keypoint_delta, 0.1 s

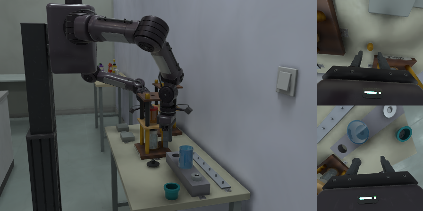R 42 440 1185, 0 100 0, -25 0 -97, 62. L -40 542 1660, 20 98 6, -28 0 96, 45. Base. Camera 602, 0 23 97, 100 -1 0

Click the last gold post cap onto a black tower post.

R500500500 L500512499 B500500500
